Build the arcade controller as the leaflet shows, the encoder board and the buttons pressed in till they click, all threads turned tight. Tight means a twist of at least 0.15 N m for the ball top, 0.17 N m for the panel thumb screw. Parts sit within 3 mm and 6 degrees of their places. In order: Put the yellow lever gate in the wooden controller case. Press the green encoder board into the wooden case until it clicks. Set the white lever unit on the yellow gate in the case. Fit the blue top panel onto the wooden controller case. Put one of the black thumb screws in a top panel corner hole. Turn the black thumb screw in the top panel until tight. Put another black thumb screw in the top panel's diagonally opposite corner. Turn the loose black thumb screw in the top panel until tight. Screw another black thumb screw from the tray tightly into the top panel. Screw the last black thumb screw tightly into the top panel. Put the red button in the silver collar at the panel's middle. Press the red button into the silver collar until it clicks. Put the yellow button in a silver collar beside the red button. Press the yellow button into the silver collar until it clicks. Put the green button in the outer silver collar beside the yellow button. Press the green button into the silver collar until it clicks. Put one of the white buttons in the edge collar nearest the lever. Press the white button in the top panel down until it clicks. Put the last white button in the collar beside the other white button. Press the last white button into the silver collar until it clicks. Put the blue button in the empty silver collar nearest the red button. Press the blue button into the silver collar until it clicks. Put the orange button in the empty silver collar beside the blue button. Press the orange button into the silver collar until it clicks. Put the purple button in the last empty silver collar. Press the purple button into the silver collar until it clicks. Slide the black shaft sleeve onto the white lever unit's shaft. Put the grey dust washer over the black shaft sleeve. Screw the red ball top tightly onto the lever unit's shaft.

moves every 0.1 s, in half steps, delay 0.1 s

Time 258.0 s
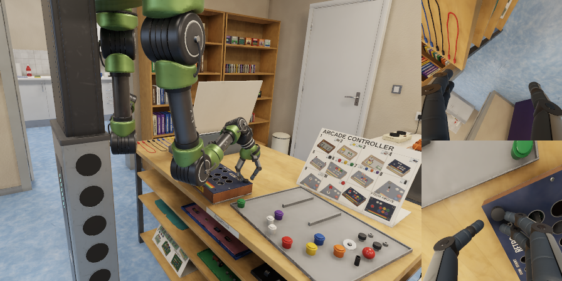C517 R550624519498600499405498469030t500478646i512530648m488521647e494583441 L383608600483583552451539422126t500575645i512426647m488426647e421585506

R507502493502418497500i500497499
R508502495504474498500t500505500i500497499m500495500
R504502498503542499500t500501499m500499499
R505502496501592498500t500507497i500489498m500494498
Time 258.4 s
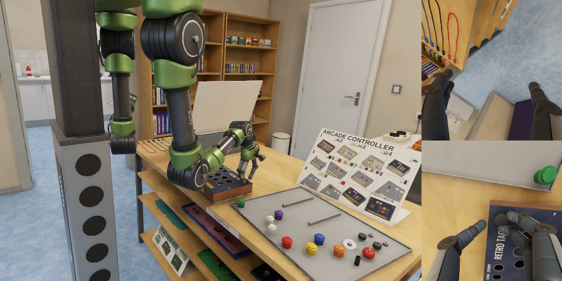C517 R551624518499600499425499434026t500483646i512534648m488518647e493584435 L384608600483583552451539422126t500575645i512426647m488426647e421585506

R504502498501624498500t500515493i500483496m500487495
R503500499501636498500t500522489i500477494m500480492
R502498504502642497500t500516491m500484493
R504498505500642496500t500511495i500479494m500489496
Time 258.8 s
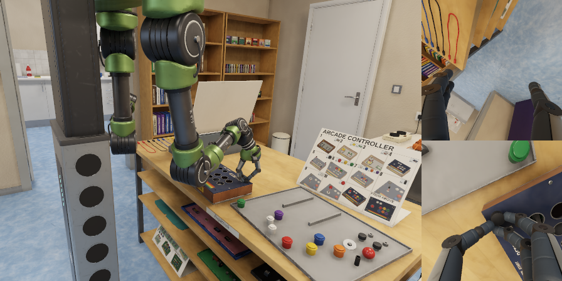C517 R551625517498600500400498492003t500496639i512527646m488505642e494583440 L384608600483583553451539422126t500575645i512426647m488426647e421585506

R502498504499644497500
R503498499497626498500i500482495
R502498497497586498500t500508497m500491497
R502496494t500505499i500492498m500492498
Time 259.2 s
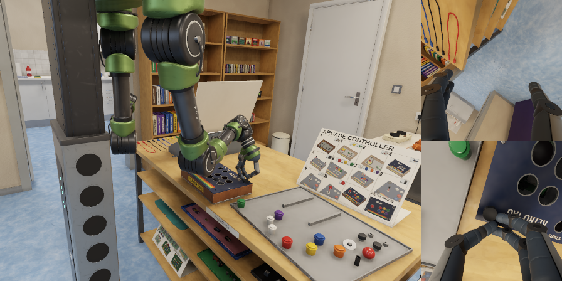C517 R551625519499600501422499562000t500501638i512514643m488504642e499579451 L384608600483583552451539422126t500575645i512426647m488426647e421585506

Rt500484508i500504504m500509504
R502496494500506500500i500501504
Rt500485506i500500504
Rt500490503i500498501
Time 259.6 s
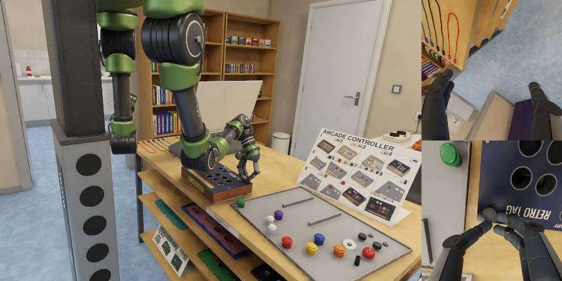C517 R551624518500600500430500571007t500489644i512516647m488511646e500578454 L384608600483583552451539422126t500575645i512426647m488426647e421585506

Rt500496501
R499502497t500499500m500501500
R499498497t500501500i500497499
hold
Rt500501500
Ri500497499
hold
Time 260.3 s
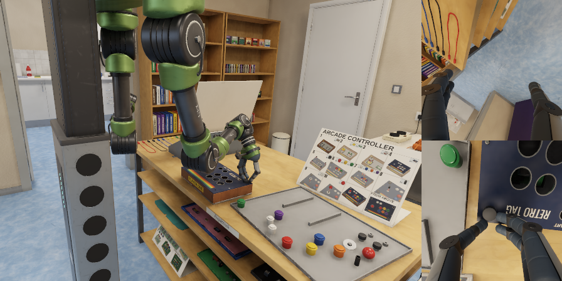C517 R551624518500600500430500571012t500485646i512515647m488513646e500578454 L384608600483583552451539422126t500575645i512426647m488426647e421585506

Rt500496500i500501499m500504500
Rt500489499i500509498m500511500
Ri500511498
Rt500493500i500509500
Ri500504501
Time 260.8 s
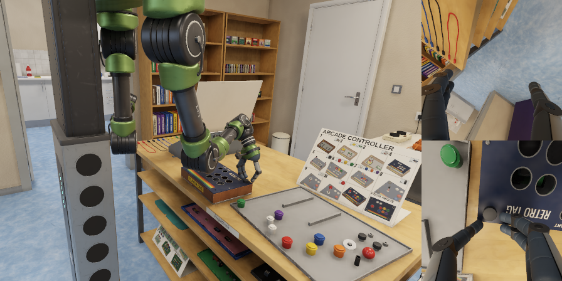C517 R551624518500600500430500571030t500475645i512523646m488523646e500578454 L384608600483583552451539422126t500575645i512426647m488426647e421585506

hold
Rm500501500
R495498492500498500500
R491496485
R487498480
R485500479500496500500
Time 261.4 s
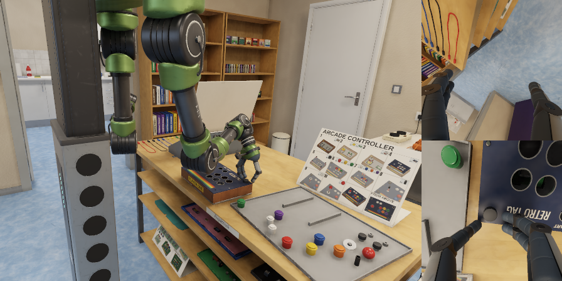C517 R551624517500600500430500571034t500474646i512525647m488525647e500578453 L384608600483583552451539422126t500575645i512426647m488426647e421585506

R487502483500492500500
R491502487500484500500t500504500i500496500m500497500
R495500492502456501500t500506498i500496499m500496499
R498502496500426500500t500503500i500497500m500497500
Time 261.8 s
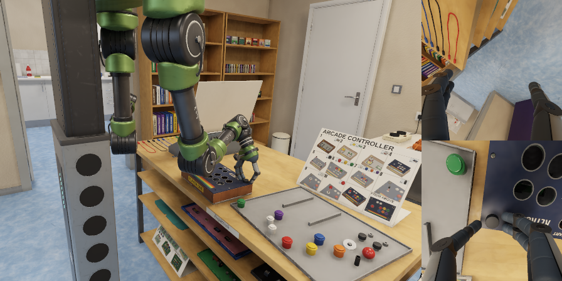C517 R549624515500600500427500568033t500474646i512525647m488524647e498580450 L384608600483583552451539422126t500575645i512426647m488426647e421585506

R499500497500402500500t500507498i500495499m500495499
R501498498501398498500t500512496i500490497m500490497
R501498498501424498500t500503501i500496501m500496501
Rt500496502i500498501m500498501
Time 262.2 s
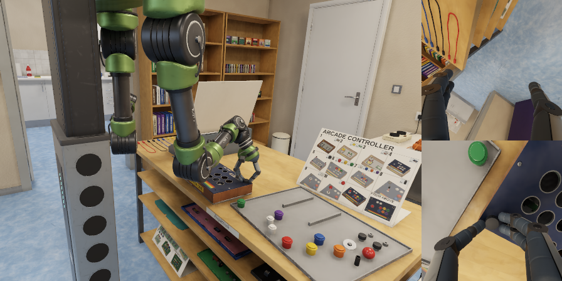C517 R549625515500600499404500529018t500482644i512518645m488518645e495582443 L384608600483583552451539422126t500575645i512426647m488426647e421585506

Rt500501500
R499500497500500500500t500511495i500492497m500493497
R499500497500514500500t500518492i500488495m500489495
R499498497500528500500t500515493
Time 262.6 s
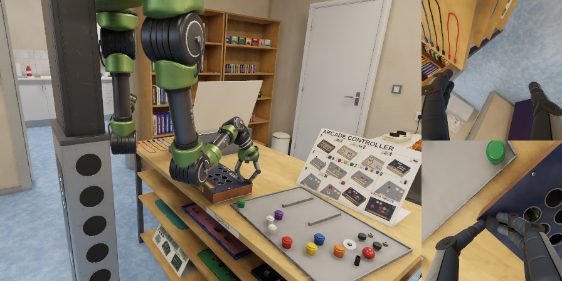C517 R549624515500600500401500511016t500483644i512516646m488516646e493583440 L384608600483583552451539422126t500575645i512426647m488426647e421585506

R499498497500538500500t500516494i500487495m500488496
R498498496500546500500
R498498496500548500500t500518493i500486495m500486495
R498498496500550500500t500520491i500484494m500484494
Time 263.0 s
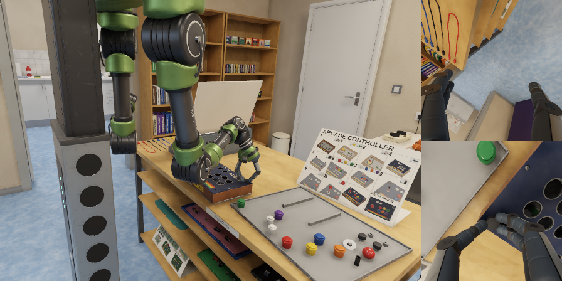C517 R549625514500600500404500528013t500485644i512515645m488515645e494582443 L384608600483583552451539422126t500575645i512426647m488426647e421585506

R498498496500550500500t500521490m500484493
R498498496500550500500i500484493
R498498496500550500500
R498498496500546500500
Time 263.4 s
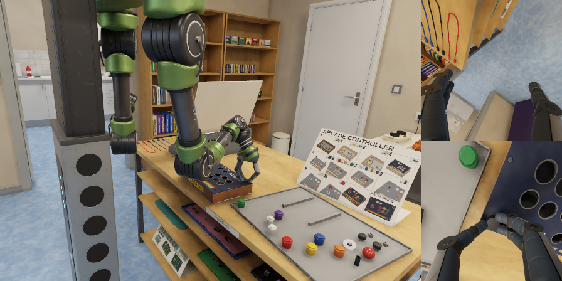C517 R549625514500600500415500553012t500485644i512514645m488514645e496581447 L384608600483583552451539422126t500575645i512426647m488426647e421585506

R498498496500534500500
hold
hold
R499498497500504500500
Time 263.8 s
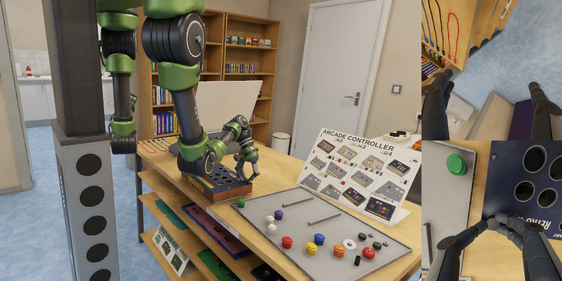C517 R549625514500600500428500569012t500485644i512514645m488514645e498580450 L384608600483583552451539422126t500575645i512426647m488426647e421585506

hold
hold
R497498498500500500500t500510496i500492497m500492497
R497498498500492500500t500499500i500499500m500499500
R498498499500460500500t500499500i500501500m500501500
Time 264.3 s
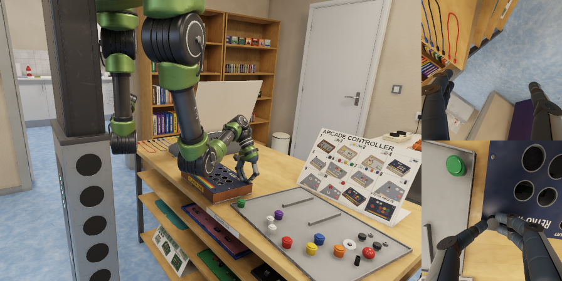C517 R549625514500600500428500570013t500484644i512514645m488515645e498580450 L384608600483583552451539422126t500575645i512426647m488426647e421585506

R499498497500426500500t500498500i500503500m500503500
R501498498500398500500
R501498498501394498500t500501500i500498500m500499500
R501498498501422498500t500511497i500491498m500491498
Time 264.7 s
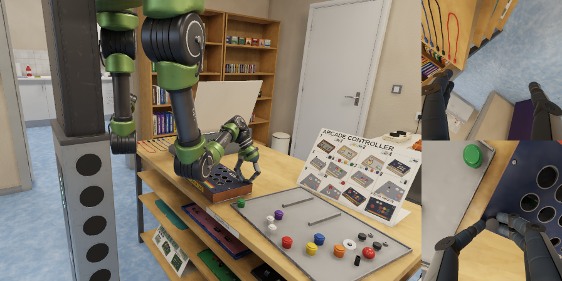C517 R549625514499600499407499536019t500481644i512517646m488517646e496581446 L384608600483583552451539422126t500575645i512426647m488426647e421585506

Rt500520491i500484494m500484494
Rt500521490i500483493m500483493
R498498499501500498500t500521490i500483493m500482493
R498498499501514498500
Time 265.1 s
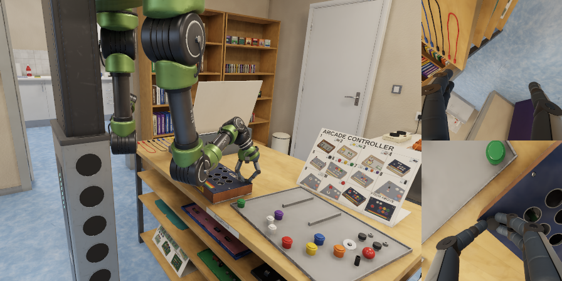C517 R549625514500600499401500511013t500484643i512514645m488515645e493583441 L384608600483583552451539422126t500575645i512426647m488426647e421585506

R498498499501526498500
R499498497500538500500m500483493
R499498497500544500500
R499498497500548500500
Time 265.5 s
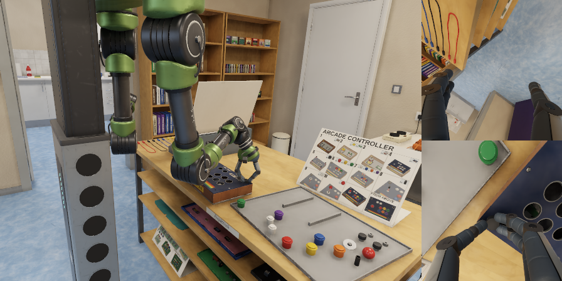C517 R549625514500600500403500525012t500484643i512513645m488515646e494582442 L384608600483583552451539422126t500575645i512426647m488426647e421585506

R498498499500550500500
R499498497500552500500
R499498497500552500500
R499498497500552500500
